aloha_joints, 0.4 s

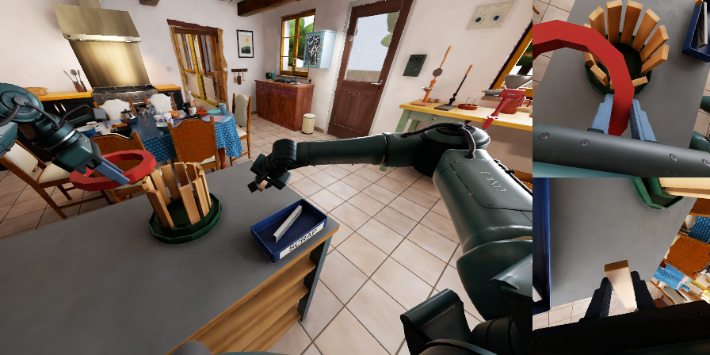R joints 99 47 -105 104 -121 59 -65, 585 -193 137, 62 6 -78, 55 68 49, 31. L joints 80 31 -49 67 -98 99 -36, 604 189 234, 16 -40 -90, -92 -38 0, 26. Torso joints 405. Base. Camera 113 -31 491, 78 -29 -56, -35 -94 0
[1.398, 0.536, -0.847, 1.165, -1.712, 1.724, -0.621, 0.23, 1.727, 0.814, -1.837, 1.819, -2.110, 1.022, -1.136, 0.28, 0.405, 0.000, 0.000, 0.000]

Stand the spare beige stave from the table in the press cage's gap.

[1.398, 0.540, -0.846, 1.177, -1.715, 1.720, -0.619, 0.00, 1.699, 0.744, -1.761, 1.880, -2.198, 1.145, -0.717, 0.00, 0.405, 0.000, 0.000, 0.000]
